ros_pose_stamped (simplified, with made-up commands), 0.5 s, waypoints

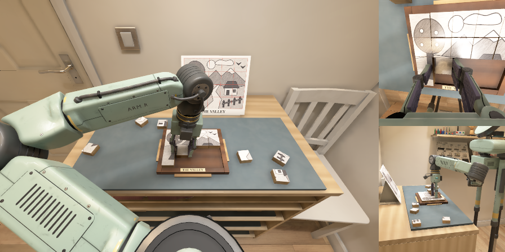R 543 26 57, 0 15 -99, 0 -99 -15, 46. Base. Head 0 45. Camera 237 0 467, 71 0 -70, 0 -100 0
pose: {position: {x: 0.5431, y: 0.0256, z: 0.0567}, orientation: {x: -0.997, y: 0.001, z: -0.002, w: 0.073}}
gripper: {position: 0.0460}
base: {forward: 0.0000, left: 0.0000, turn_left: 0.000}
head: {pan: -0.001, tilt: 0.781}

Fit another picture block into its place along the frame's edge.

pose: {position: {x: 0.5432, y: 0.0280, z: 0.0620}, orientation: {x: -0.997, y: 0.001, z: -0.002, w: 0.073}}
head: {pan: -0.002, tilt: 0.783}
